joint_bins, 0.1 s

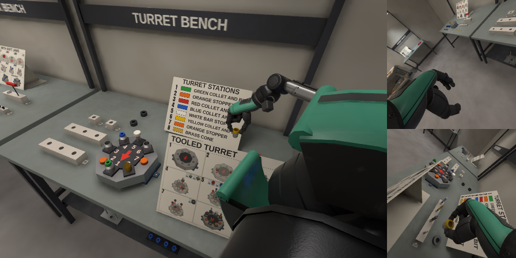R joints 113 121 -116 94 104 -58 -48, 278 -603 239, -1 0 -100, 97 26 -1, 10, tips 15 29 124, 15 63 125, 6 45 63, -10 43 56, -22 41 51. L joints 82 87 -63 109 82 -74 23, 455 406 448, -1 0 -100, -100 -1 1, 43, tips 15 -17 125, 24 -76 125, 6 -76 125, -10 -41 66, -22 -39 59. Torso joints 428. Base. Head -51 38. Camera 56 -67 680, 49 -61 -62, -78 -63 0

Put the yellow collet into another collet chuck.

131 116 120 128 126 135 139 0 128 128 128 128 128 128 128 128 128 128 128 128 128 128 128 128 128 128 128 128 128 128 115 128 128 128 128 128 128 128 128 128 128 128 128 128 128 128 128 128 128 128 128 128
